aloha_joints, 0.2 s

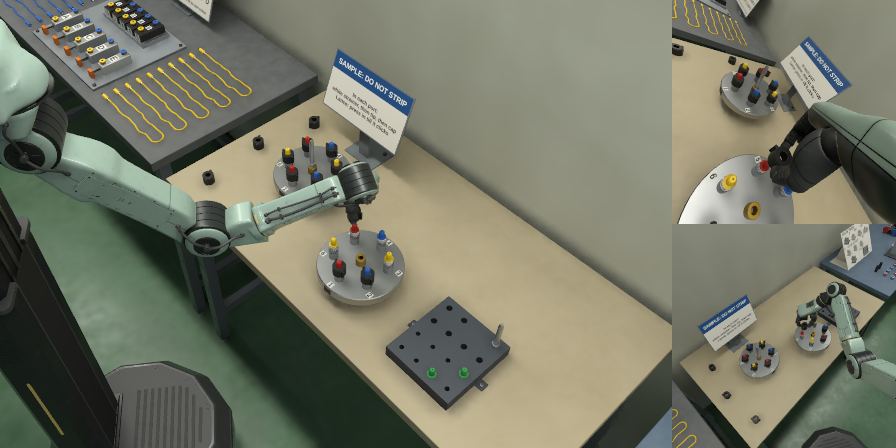R joints 0 36 77 36 -100 -64, 691 124 1053, 1 0 -100, 26 96 0, 15, tips 20 32 148, 20 80 150, 8 54 75, -13 52 67. Torso joints 768. Base. Camera 507 -1013 2328, 8 65 -75, 99 -12 0
[-0.001, 0.635, 1.348, 0.631, -1.742, -1.115, 0.13, 0.020, 0.032, 0.148, 0.020, 0.080, 0.150, 0.008, 0.054, 0.075, -0.013, 0.052, 0.067, 0.768, 0.000, 0.000, 0.000]

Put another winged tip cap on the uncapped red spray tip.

[-0.003, 0.630, 1.362, 0.630, -1.749, -1.110, 0.00, 0.021, 0.043, 0.146, 0.021, 0.070, 0.147, 0.008, 0.054, 0.076, -0.013, 0.051, 0.067, 0.768, 0.001, 0.000, 0.002]
